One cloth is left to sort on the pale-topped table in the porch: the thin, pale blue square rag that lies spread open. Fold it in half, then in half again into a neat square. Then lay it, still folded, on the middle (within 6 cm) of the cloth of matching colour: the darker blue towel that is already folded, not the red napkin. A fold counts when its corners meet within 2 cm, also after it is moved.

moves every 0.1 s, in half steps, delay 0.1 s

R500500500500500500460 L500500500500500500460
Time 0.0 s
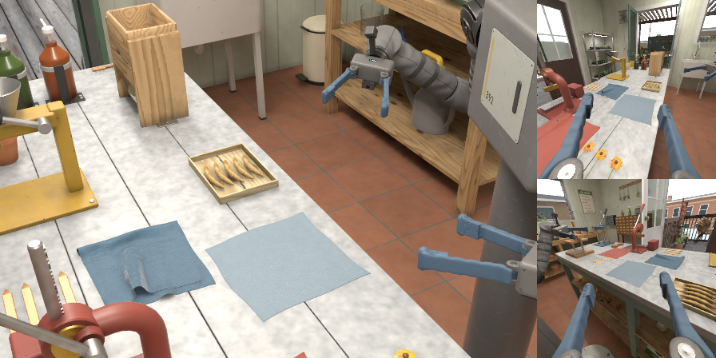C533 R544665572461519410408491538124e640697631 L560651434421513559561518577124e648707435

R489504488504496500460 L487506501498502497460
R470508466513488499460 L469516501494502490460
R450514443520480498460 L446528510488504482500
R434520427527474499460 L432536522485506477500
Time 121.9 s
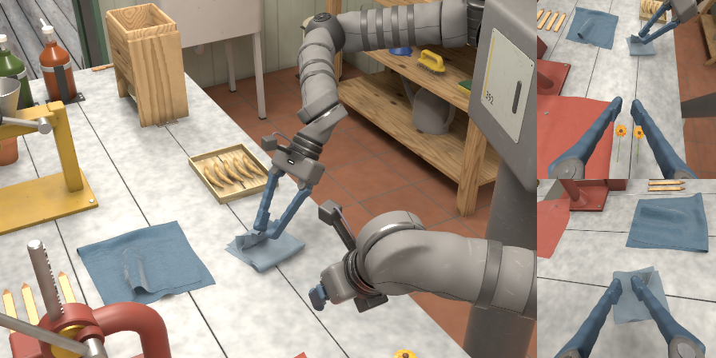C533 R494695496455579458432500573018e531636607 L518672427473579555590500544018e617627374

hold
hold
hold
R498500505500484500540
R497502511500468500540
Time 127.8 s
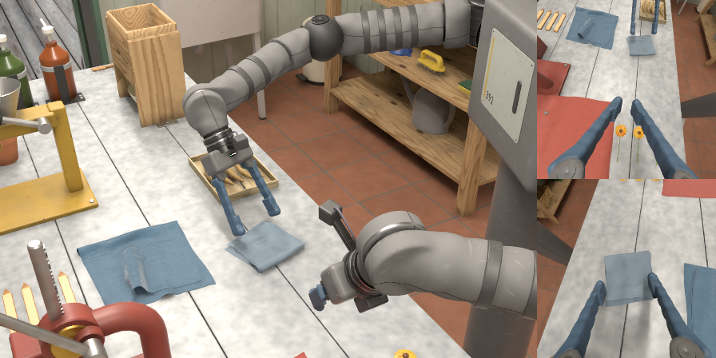C533 R491699508536581454423498436077e528632595 L518672427473579555590500544018e617627374

R520496470495552498468
R518498471495552498500
R518496474495552498500
R518498474495552498500
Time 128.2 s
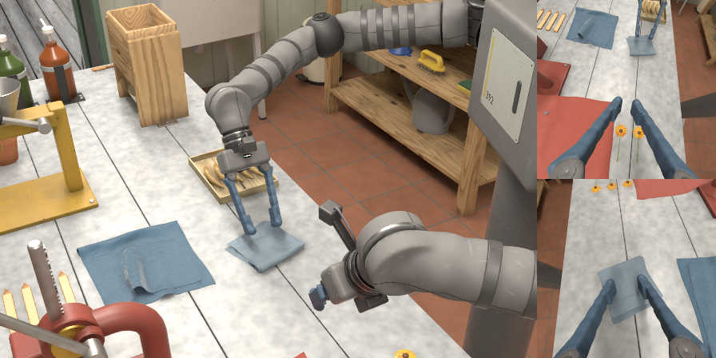C533 R494698503522580444408497460036e530635606 L518672427473579555590500544018e617627374

R516496475495552498500
R515496478495552498500
R513498482495552498500
R511498483495552498500
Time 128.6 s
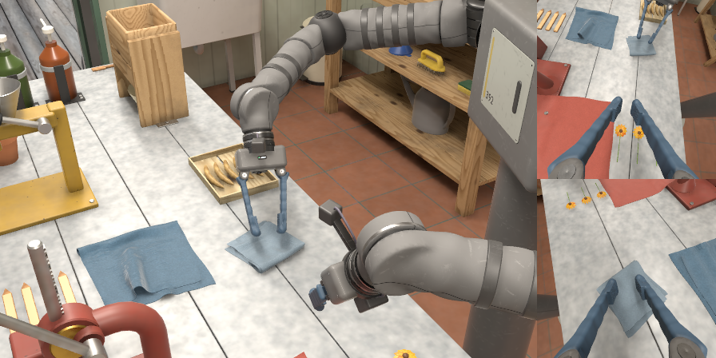C533 R496698499505578438401496488035e533636613 L518672427473579555590500544018e617627374

R511498483495550498500e505490518
R510498485495550498500
R508498489495550498500
R506500490495552498500
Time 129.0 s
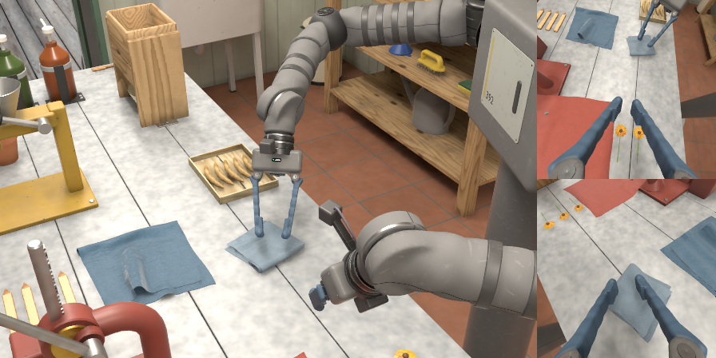C533 R498698497487577437401497516035e533635616 L518672427473579555590500544018e617627374

R504498491495552498500
R502498492496552497500
R500498496496552500500
R498500497496552500500
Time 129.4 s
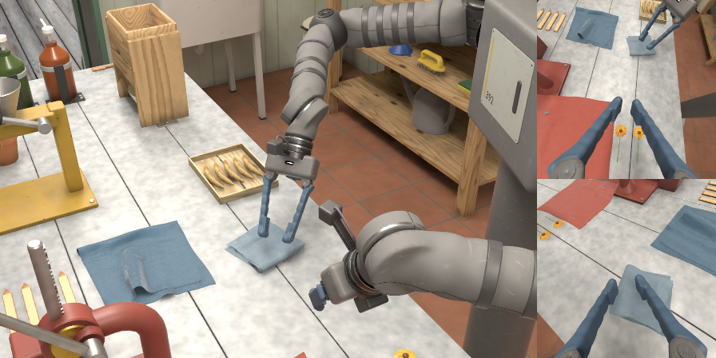C533 R499698495471576442410498543035e533638614 L518672427473579555590500544018e617627374

R497506499496552500500
R496518500496548500500
R498536501497540499500
R497548504497530499500e500530475
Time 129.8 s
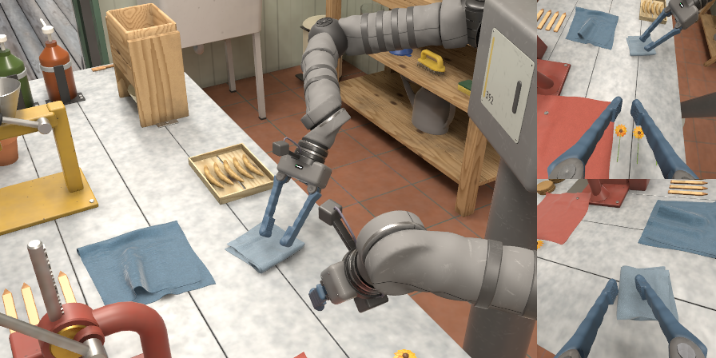C533 R498700495456575450425500566035e533643610 L518672427473579555590500544018e617627374

R500548500e498512480
R498538501e495496487
hold
hold
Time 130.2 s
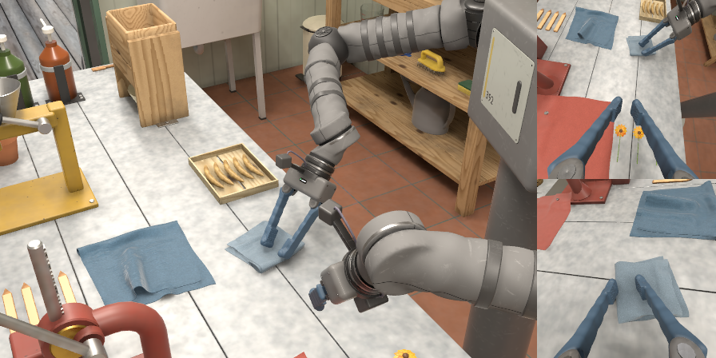C533 R498707495451574454432501573035e532644607 L518672427473579555590500544018e617627374

R501508502
hold
hold
R501508502502500499490
R501508502502500499490
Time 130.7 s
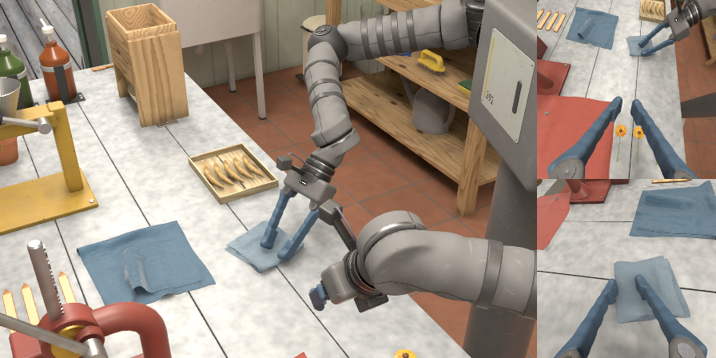C533 R498707495451574454432500573034e532643607 L518672427473579555590500544018e617627374

R501508502502500499490
hold
hold
R502506499499500498490
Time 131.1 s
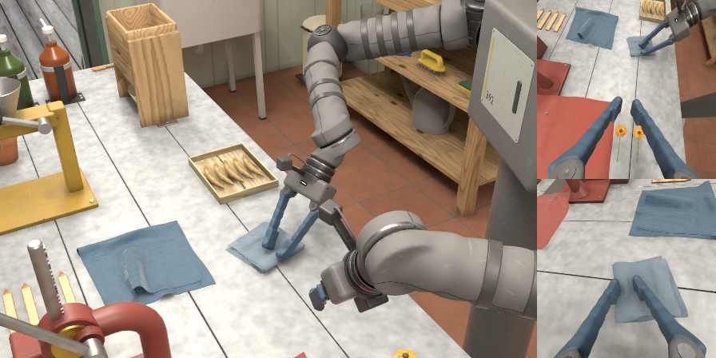C533 R498707496450574455432499573025e532643607 L518672427473579555590500544018e617627374

R502506499499500498490
R502506499499500498493
R503506501499500498493
hold
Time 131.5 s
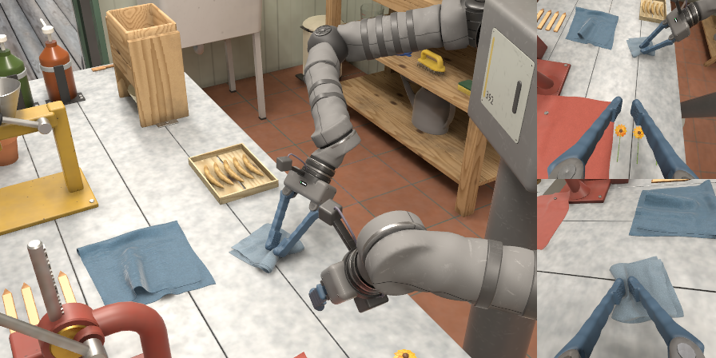C533 R498707495450574454432500574007e532643607 L518672427473579555590500544018e617627374

R501504502
hold
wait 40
R505484497507498505500e484450479
R507462496513498511500e474410462
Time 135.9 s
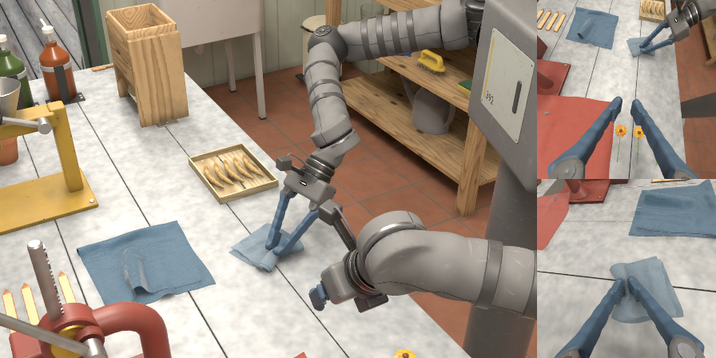C533 R498707496451574454432500574006e532642607 L518672427473579555590500544018e617627374

R506438494521500518495e470384446
R503424494523500521500e476382436
R502416487527500524500
R499412482528500526500
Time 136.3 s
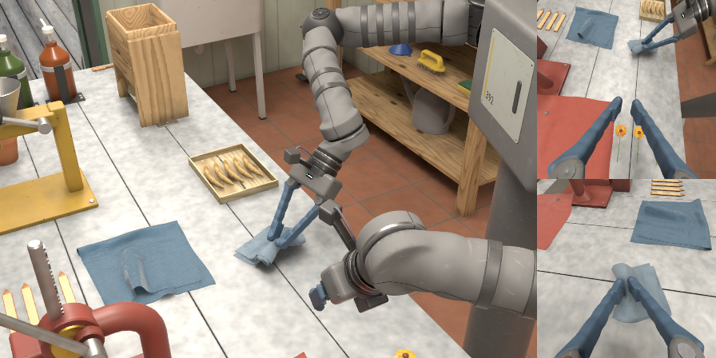C533 R499698494444573462432486572004e528624598 L518672427473579555590500544018e617627374

R500416479530500525500e498384407
R498428480527502524500e507384409
R498450485519502517500e509412431
hold
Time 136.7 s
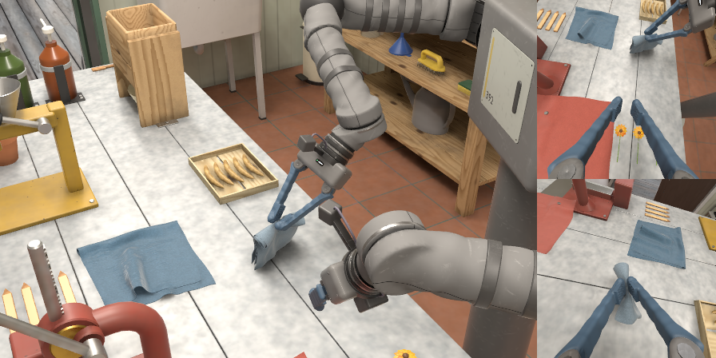C533 R499685491434570472436466569004e528607584 L518672427473579555590500544018e617627374

R499490498
hold
hold
hold
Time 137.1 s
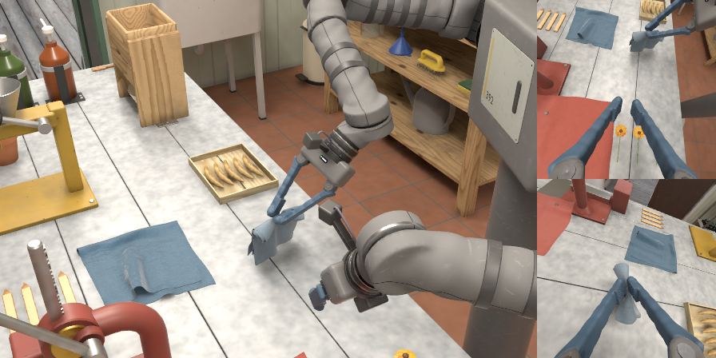C533 R499683491432569475437463568004e528604582 L518672427473579555590500544018e617627374

hold
hold
hold
hold
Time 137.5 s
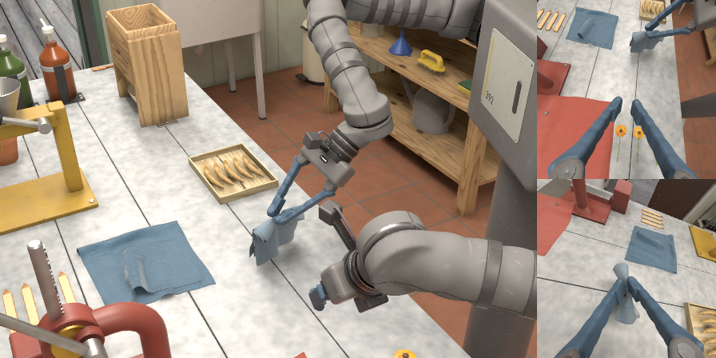C533 R499683491432569475437463568004e528604582 L518672427473579555590500544018e617627374

hold
hold
hold
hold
